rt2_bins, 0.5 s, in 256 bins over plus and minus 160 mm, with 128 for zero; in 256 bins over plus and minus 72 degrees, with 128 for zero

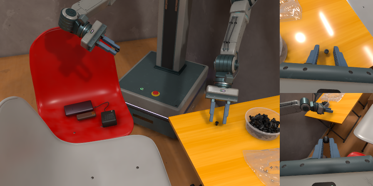R 530 26 207, -16 87 -46, 92 -4 -40, 15. L 516 458 26, 65 19 -74, 27 -96 0, 36. Camera 1276 560 716, -68 -39 -62, -49 87 0

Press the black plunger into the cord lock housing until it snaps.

0 128 128 128 128 128 128 255 128 128 128 128 128 128 255
